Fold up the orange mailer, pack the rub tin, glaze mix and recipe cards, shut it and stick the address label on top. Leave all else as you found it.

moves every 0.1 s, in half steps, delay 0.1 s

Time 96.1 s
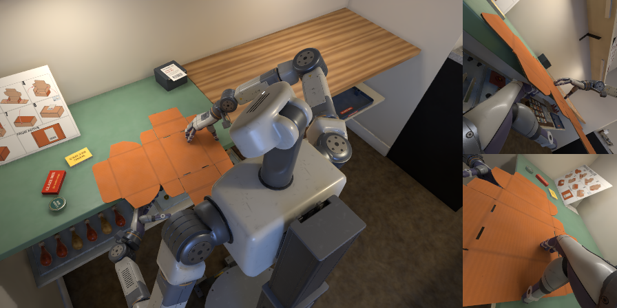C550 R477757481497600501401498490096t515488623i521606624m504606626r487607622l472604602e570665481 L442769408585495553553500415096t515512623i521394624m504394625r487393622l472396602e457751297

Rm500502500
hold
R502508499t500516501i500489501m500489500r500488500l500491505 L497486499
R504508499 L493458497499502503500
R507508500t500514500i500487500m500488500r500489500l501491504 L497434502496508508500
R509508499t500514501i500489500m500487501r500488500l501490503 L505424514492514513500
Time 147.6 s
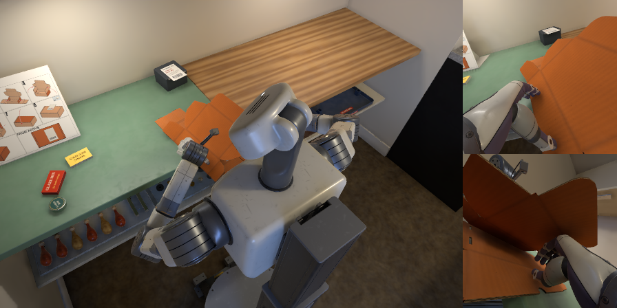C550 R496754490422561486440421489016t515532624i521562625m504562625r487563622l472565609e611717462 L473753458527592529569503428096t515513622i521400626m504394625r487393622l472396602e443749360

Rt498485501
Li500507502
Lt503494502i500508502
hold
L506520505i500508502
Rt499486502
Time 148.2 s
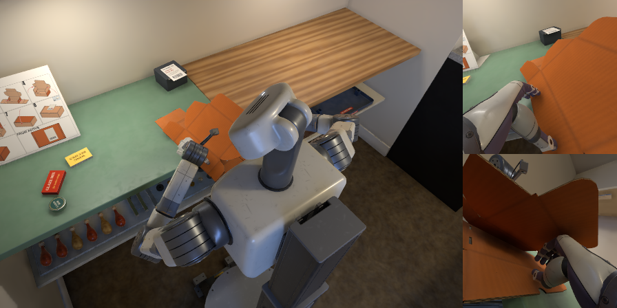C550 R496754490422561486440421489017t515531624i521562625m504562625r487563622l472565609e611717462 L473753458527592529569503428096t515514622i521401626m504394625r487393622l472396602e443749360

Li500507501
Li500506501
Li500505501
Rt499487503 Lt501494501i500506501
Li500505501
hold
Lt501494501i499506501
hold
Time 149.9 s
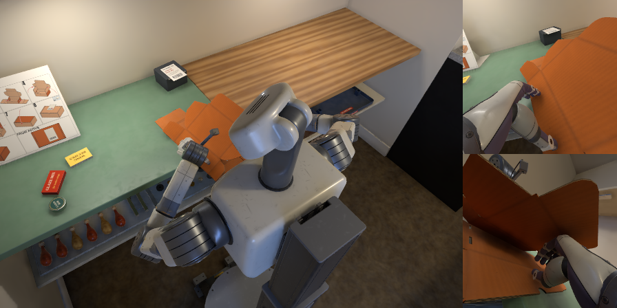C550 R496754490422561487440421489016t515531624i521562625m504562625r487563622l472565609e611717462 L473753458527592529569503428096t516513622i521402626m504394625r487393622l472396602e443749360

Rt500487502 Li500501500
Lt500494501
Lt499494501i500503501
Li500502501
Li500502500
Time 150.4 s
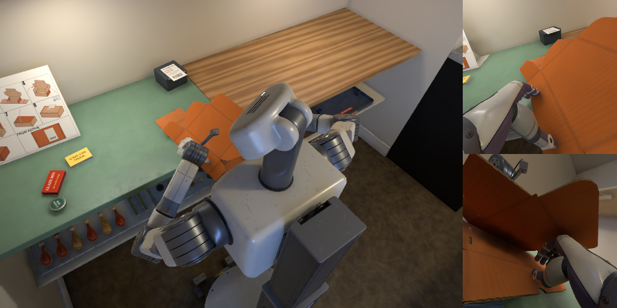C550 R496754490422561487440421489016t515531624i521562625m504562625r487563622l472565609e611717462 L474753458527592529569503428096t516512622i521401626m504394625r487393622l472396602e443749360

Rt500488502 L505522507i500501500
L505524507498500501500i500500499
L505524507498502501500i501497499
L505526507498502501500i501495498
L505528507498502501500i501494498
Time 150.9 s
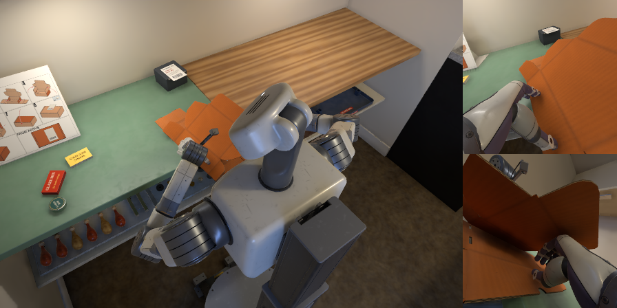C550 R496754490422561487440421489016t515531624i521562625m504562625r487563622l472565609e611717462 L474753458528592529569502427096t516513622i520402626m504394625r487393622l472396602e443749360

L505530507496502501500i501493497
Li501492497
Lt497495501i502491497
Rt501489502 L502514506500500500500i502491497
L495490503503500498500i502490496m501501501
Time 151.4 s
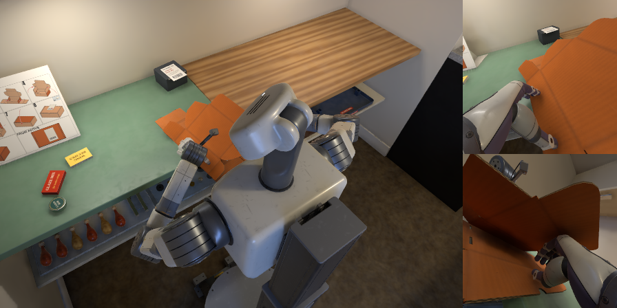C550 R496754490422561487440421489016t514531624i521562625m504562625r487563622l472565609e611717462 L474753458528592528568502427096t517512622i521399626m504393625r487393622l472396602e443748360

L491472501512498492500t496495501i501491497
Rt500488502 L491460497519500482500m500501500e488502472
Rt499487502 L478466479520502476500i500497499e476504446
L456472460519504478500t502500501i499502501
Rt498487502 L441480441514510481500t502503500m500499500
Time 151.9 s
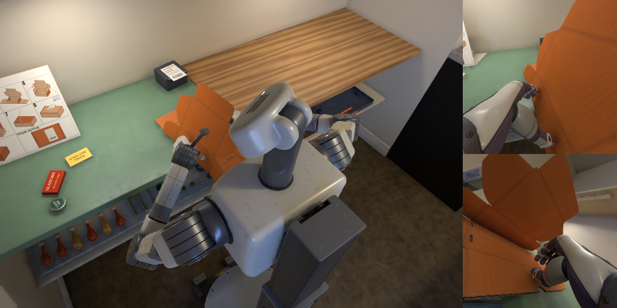C550 R496754490422561487440421489015t516533624i521562625m504562625r487563622l472565609e611717462 L470746455540583539568502427096t513507623i522391623m504394625r487393622l472396602e440749354

L435482430510516486500t502505500
L440486430504522495500
Rt498486502 L449488436498526504500
L456492443492530510500i500501500
Rt498486502 L460492445490532514500
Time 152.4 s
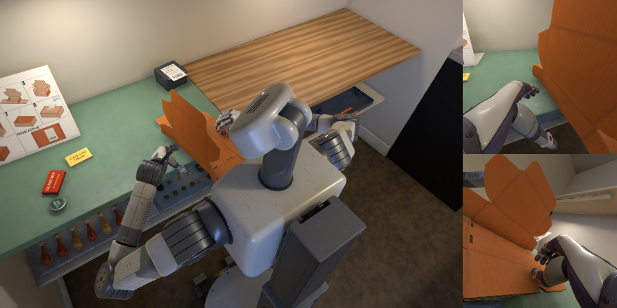C550 R496754490422561487440421489015t516532624i521562625m504562625r487563622l472565609e611717462 L456741437551579534554501416096t515512623i521394624m504393625r487393622l472396602e426742329

L461494447491532516500
Rt497486502 L466494450494532516500
L470496453494532516500
L474496455494530516500
L476496458496530515500
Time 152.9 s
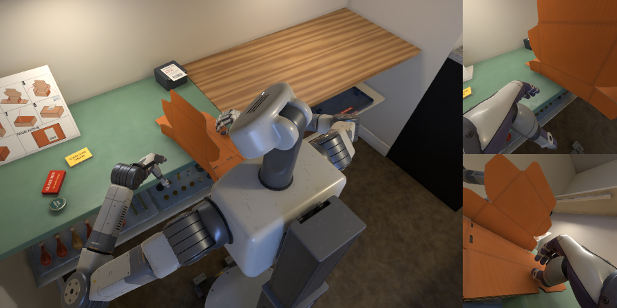C550 R496754490422561486440421489015t516532624i521562625m504562625r487563622l472565609e611717462 L447739422546588514526502404096t515512623i521394624m504393625r487393622l472396602e413727316

L479498459497530517500
Rt497486502 L481500462498530518500
L484500462498530518500
L485498464497530517500
L486498466497528517500
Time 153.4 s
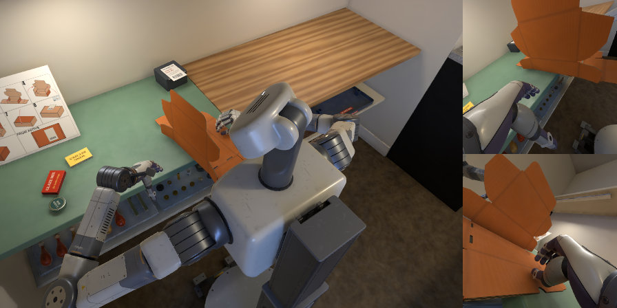C550 R496754490422561486440421489015t515532624i521562625m504562625r487563622l472565609e611717462 L441739410533595501499502400096t515512623i521394624m504393625r487393622l472396602e409716308

L490500478498520511500
L494500492
Rt497486501 L497502499
L499502503500500500500
hold
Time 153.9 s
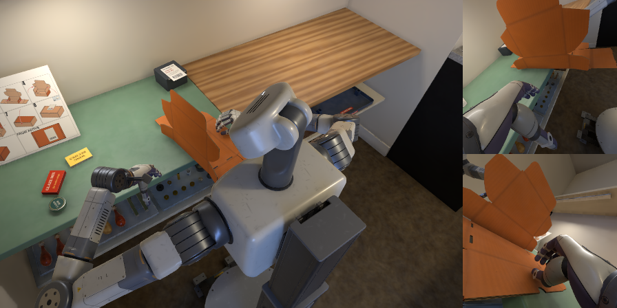C550 R496754490422561486440421489015t515532624i521562625m504562625r487563622l472565609e611717462 L439739406526596497487500401096t515512623i521394624m504393625r487393622l472396602e408711305

Rt496485502
hold
hold
hold
Rt497486502
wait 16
Rt497486503
hold
hold
hold
Rt497485501
hold
hold
hold
hold
hold
hold
hold
Rt497485502
hold
hold
hold
Rt497484501
hold
hold
hold
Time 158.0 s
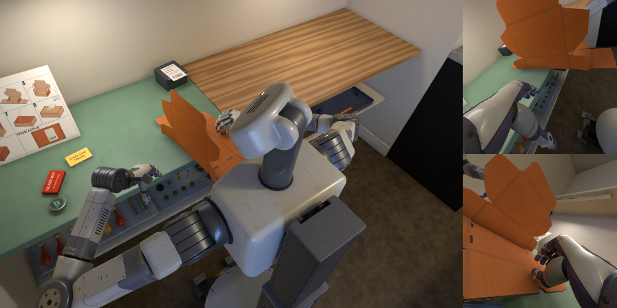C550 R496754490422561486440421489016t515531624i521562625m504562625r487563622l472565609e611717462 L440739406526597497487500401096t515512623i521394624m504393625r487393622l472396602e408712305

hold
Rt497485502
hold
hold
hold
Rt497486503
hold
hold
hold
hold
hold
hold
Rt497485501
hold
hold
hold
hold
Rt497485502
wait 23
Rt497485503
hold
hold
hold
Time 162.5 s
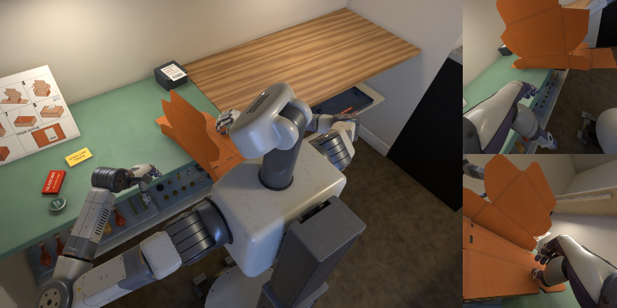C550 R496754490422561486440421489015t515532625i521562625m504562625r487563622l472565609e611717462 L440739406526597497487500401096t515512623i521394624m504393625r487393622l472396602e408712305

hold
Rt497484501
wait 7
Rt497484501
hold
hold
hold
hold
hold
Rt497485502
hold
hold
hold
hold
hold
hold
Rt497486503
hold
hold
hold
hold
hold
hold
Rt497485501
Rt497484501
hold
hold
hold
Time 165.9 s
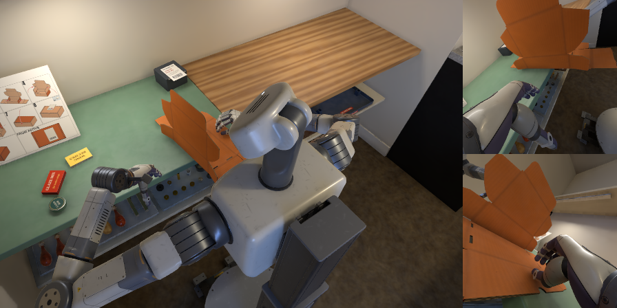C550 R496754490422561486440421489016t515532624i521562625m504562625r487563622l472565609e611717462 L440739406526597497487500401096t515512623i521394624m504393625r487393622l472396602e408712305

hold
hold
hold
hold
hold
hold
hold
hold
hold
Rt498485502
hold
hold
hold
hold
hold
hold
hold
hold
hold
hold
hold
Rt497486502
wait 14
Rt498485503
hold
hold
Rt498485502
hold
Rt497484501
hold
hold
hold
hold
hold
hold
hold
R512496511500498500500t498476500i500507500m500507500r500507500l500507500
R530484523500496500500t498475500
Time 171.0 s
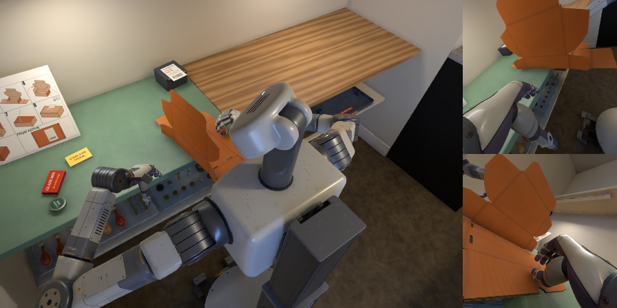C550 R496754490422561486440421489016t515532624i521562625m504562625r487563622l472565609e611717462 L440739406526597497487500401096t515512623i521394624m504393625r487393622l472396602e408712305

R560486534500490500500t498477500
R582496531499484503500
R589502495499484506500
R584506450497484507500t499492500
R577510428496484508500t501494500
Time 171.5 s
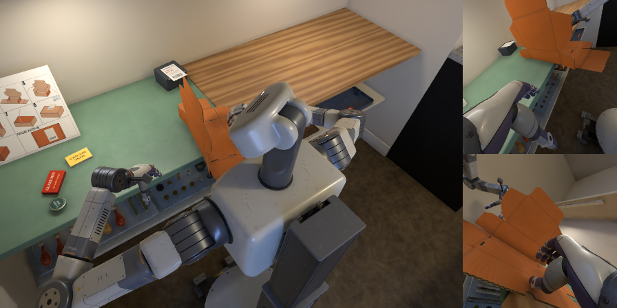C550 R511751494422559479443419484039t512516624i521569625m504569625r487570622l472571609e617712462 L439739406526596497487500401096t515512623i521394624m504393625r487393622l472396602e408712305

R569516431493486512500t503495501
R552530452490486521500t503496501
R532542476489488530500t503497501
R506540484488490528500t502501500
R487532477489492522500t502503500
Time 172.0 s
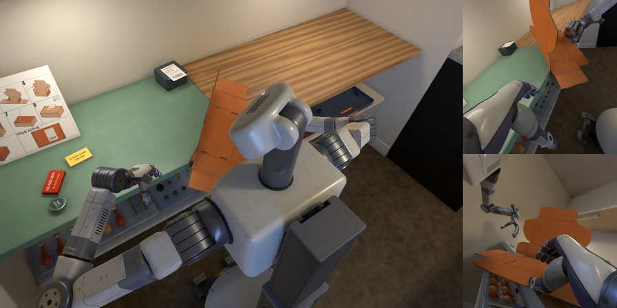C550 R527755480417545466459411483040t514515625i521569625m504569625r487570622l472571609e623714456 L440739406526597497487500401096t515512623i521394624m504393625r487393622l472396602e408712305

R470516470495494513500t501505500 L499500498
R464504469t500507500
R475500481t499507499
Re496496505
hold
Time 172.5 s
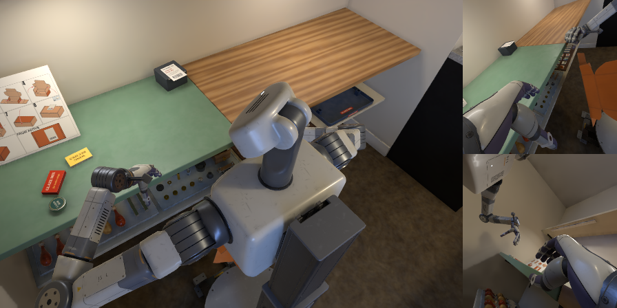C550 R521759474414534461469406486033t516522625i521569625m504569625r487570622l472571609e617722455 L439739406526597497487500401096t515512623i521394624m504393625r487393622l472396602e408711305

hold
hold
hold
hold
hold
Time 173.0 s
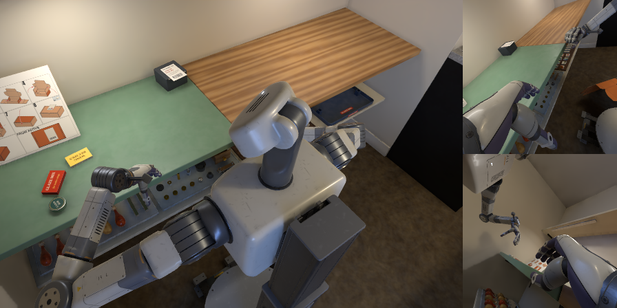C550 R521759474415534461469406486030t515524624i521569625m504569625r487570622l472571609e617721456 L439739406526597497487500401096t515512623i521394624m504393625r487393622l472396602e408711305

hold
hold
hold
hold
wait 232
B498500500
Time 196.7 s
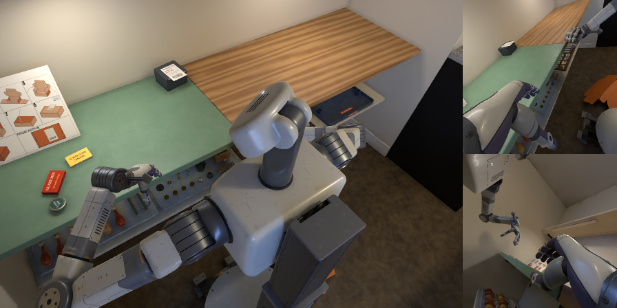C550 R521759474415534461469406486030t515524624i521569625m504569625r487570622l472571609e617721456 L439739406526597497487500401096t515512623i521394624m504393625r487393622l472396602e408711305

B490500500
B476500500
B462501500
B450501500
B444500500
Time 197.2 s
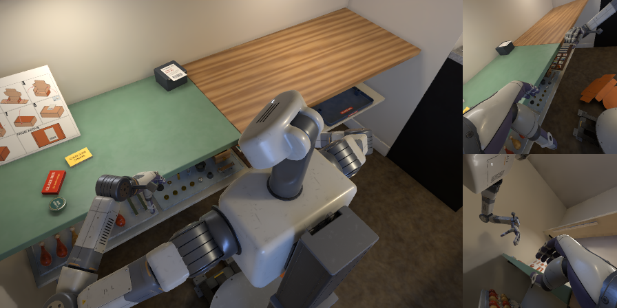C550 R527760464415534461469406486030t515524624i521569625m504569625r487570622l472571609e622721448 L446739396526596496487500401096t515512623i521394624m504393625r487393622l472396602e413711297

B443500500
B450501500
B460501500
B473500500
B489500499
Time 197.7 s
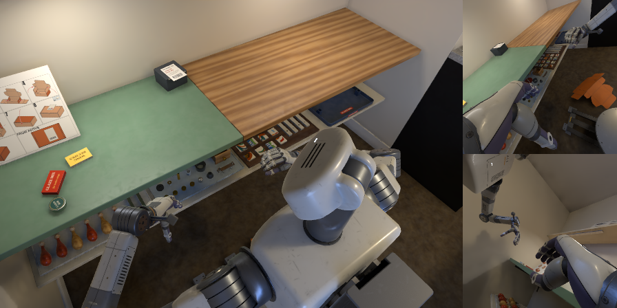C550 R543759441414534461469406486030t515524624i521569625m504569625r487570622l472571609e638721424 L462739373526597497487501401096t515512623i521394624m504393625r487393622l472396602e429711274

B499500494
B502500484
B501500472
B500500460
B499500449
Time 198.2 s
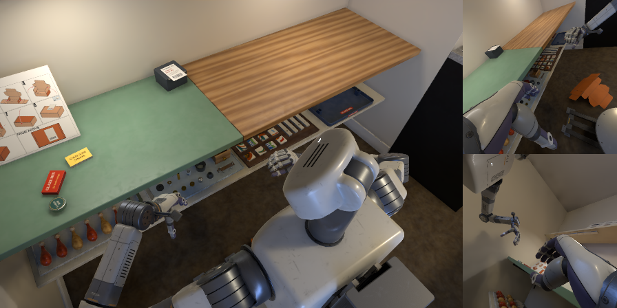C550 R551759442412534466468406488030t515524624i521569625m504569625r487570622l472571609e644721419 L465739379526596495481500402096t515512623i521394624m504393625r487393622l472396602e429711278

B499500441
B499500434
B500500428
B500500426
B500500425
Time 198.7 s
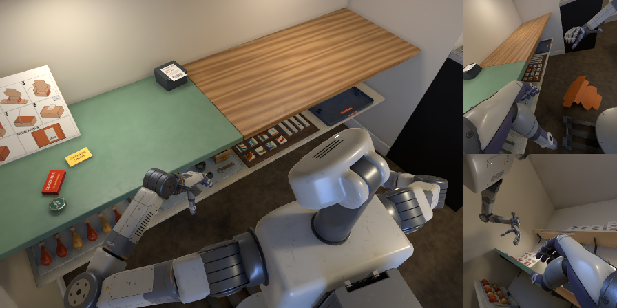C550 R582759440407534489466406496030t515524624i521569625m504569625r487570622l472571609e666721396 L484739400524596489457500410096t515512623i521394624m504393625r487393622l472396602e423711309

B500500425
B500500427
B500500433
B500500439
B500500449
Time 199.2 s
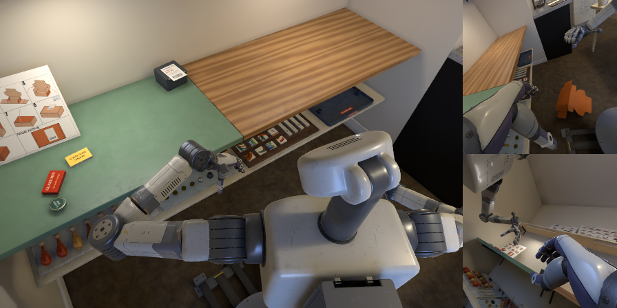C550 R614759429407534514466406505030t515524624i521569625m504569625r487570622l472571609e683721364 L509739417520596483434500425096t515512623i521394624m504393625r487393622l472396602e426711347

B500500458
B500500470
B500500482
B500500493
hold
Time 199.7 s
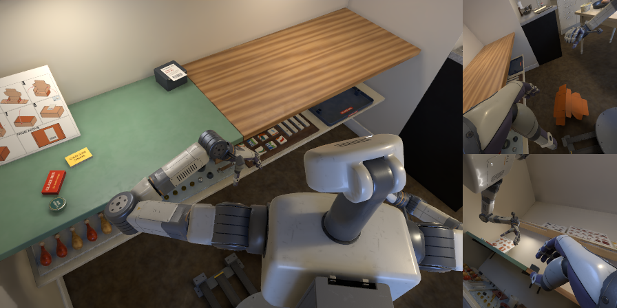C550 R628759422410534526467406509030t515524624i521569625m504569625r487570622l472571609e689721346 L522739423518597481426500433096t515512623i521394624m504393625r487393622l472396602e432711366

hold
hold
hold
hold
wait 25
R514500495500506500500 L506500481485502496500t500483502i500517502m500512500r500512500l500509505
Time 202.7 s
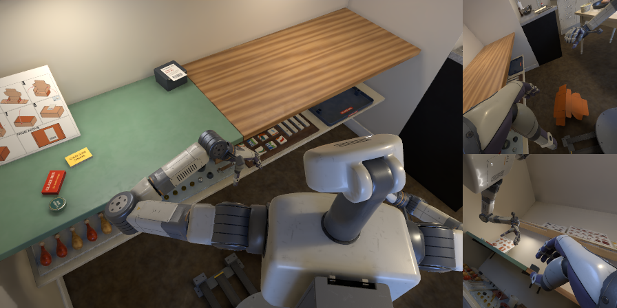C550 R627759422410534526467406509030t515524624i521569625m504569625r487570622l472571609e689721345 L521739423518597481426500433096t515512623i521394624m504393625r487393622l472396602e432711366

R529500490499512498500 L515500461473504492500
R543500485499518498500 L518500452466504489500t500486501i500514501m500512500r500511500l501509504
R548500485499520498500 L518498449463502489500t500491500i500510500m500512500r500512500l501509503
R552500484499520498500 L518494452460502488500t500490500i500510500m500512500r500512500l500508502
R552498484499520498500 L516490453462502490500t500497500i500503500m500512500r500512500l500509501
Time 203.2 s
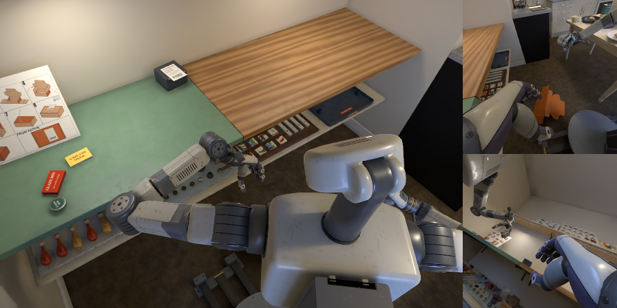C550 R637759419414536537467407515030t515524624i521569625m504569625r487570622l472571609e692717339 L525738411525586456424489436064t515492625i521416626m504412625r488411622l473409608e433713366

R550500485499522498500 L514488457462502490500t500498500i500503500m500505500r500505500l500507501
R549500483499522498500 L512486458460500491500t500498500m500503500r500503500
R549500483499520498500 L512482460461498493500t500499500l500502500
R550500485499520498500 L511480463461498493500t500498500
R550500485499522498500 L510480469461498493500t500498499i500503499m500501499
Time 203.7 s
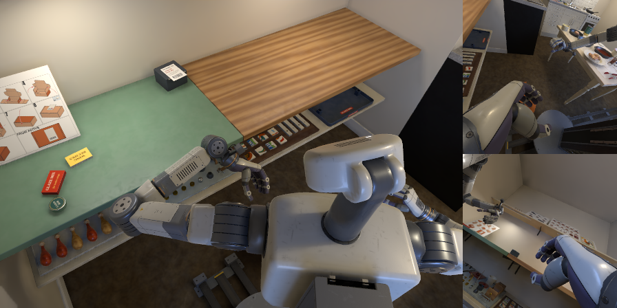C550 R651759415424538552469407522030t515524624i521569625m504569625r487570622l472571609e696710331 L529733398531563429422474443053t515488625i521420626m504420625r488420622l473418609e434715367

R550500485499522498500 L510480472462496494500t501487498i500508499m500504499
R550500485499520498500 L509478474461496495500t500495500i500502500m500502500
R549500483499520498500 L509478477461496495500t500502500i500497500m500499500
R549500483499522498500 L509478484462494497500
R550500485499522498500 L508480487461492500500
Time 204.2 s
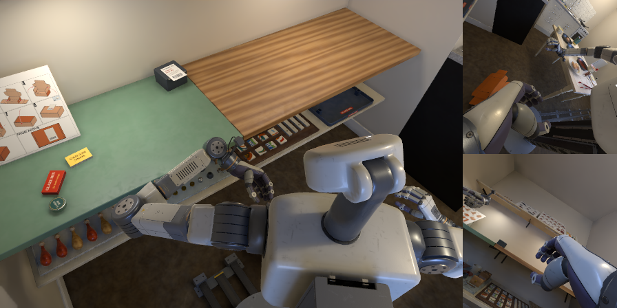C550 R665759412436539566473408529030t515524624i521569625m504569625r487570622l472571609e699703325 L532726391537532413422459452046t515483624i521422625m504421625r488420622l473418609e435717367

R549500486499520498500 L508480490462492501500
R549500486499520498500 L508482494461490503500
R541500486499518498500 L508484497462490504500
R532502490500514500500 L509486499462490504500
R518502495500508500500 L509488503463488506500
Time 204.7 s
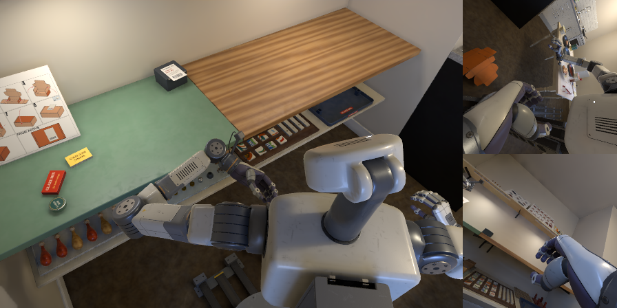C550 R678759408449541576477409534030t515524624i521569625m504569625r487570622l472571609e700696323 L534720389544501410427442463050t515486624i521421625m504420625r488420622l473418609e435718366

L507490507464488508500
L507492510465488509500
L508496512465486509500
L509500513466486511500
L508502516465486512500
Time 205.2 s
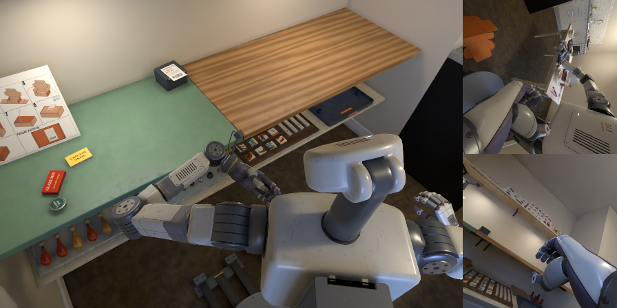C550 R679759408451541577478409534030t515524624i521569625m504569625r487570622l472571609e700696322 L537717391555476420436427477050t515486624i521421625m504420625r488420622l473418609e435718366

L507504517466486514500
L508508519466484514500
L508512519467484515500
L506514520467484515500
L506516523470484516500
